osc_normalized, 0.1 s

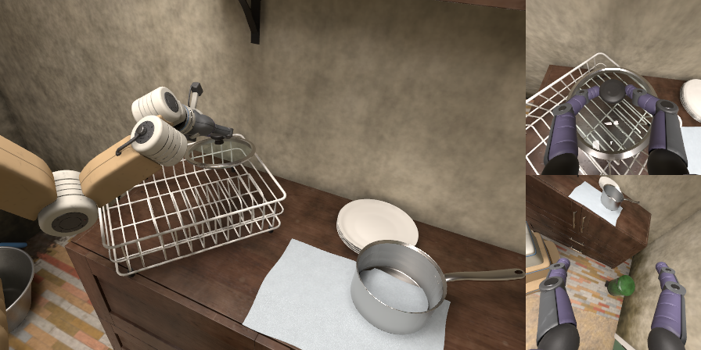R 288 -441 381, 58 55 -60, 81 -44 38, 126, tips 0 -74 146, 0 74 147. L 457 548 228, 58 52 -63, 75 -64 16, 34, tips 0 25 145, 0 -26 146. Camera 305 -191 689, 27 74 -62, 94 -33 3

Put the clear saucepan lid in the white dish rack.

[0.000, 0.000, 0.000, 0.000, 0.000, 0.000, -1.00, 0.000, 0.000, 0.000, 0.000, 0.000, 0.000, -0.063, 0.070, -0.013, -0.010, 0.006, 0.018, 0.70, 0.000, 0.000, 0.000, 0.000, 0.000, 0.000]
